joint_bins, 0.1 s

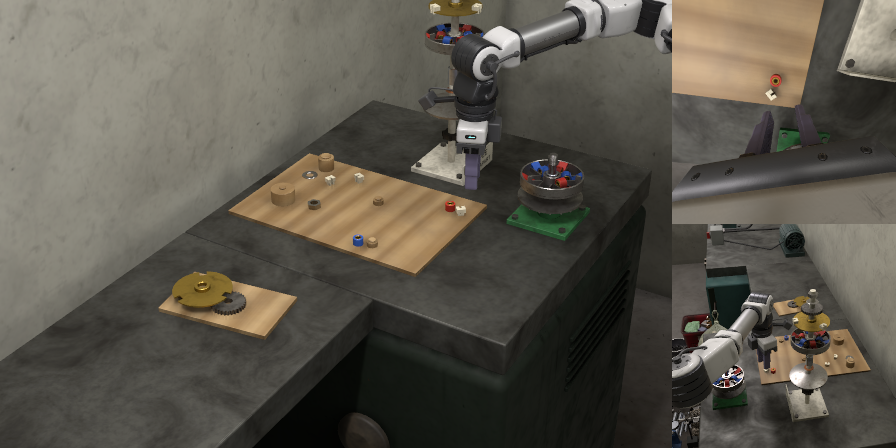R joints 63 104 -90 110 -78 86 43, 704 -64 937, 0 -1 -100, 5 -100 1, 31. Torso joints 617. Base. Camera 464 1569 1856, 25 -82 -52, -96 -27 -3

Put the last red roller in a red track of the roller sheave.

123 126 124 121 126 127 128 72 128 128 128 128
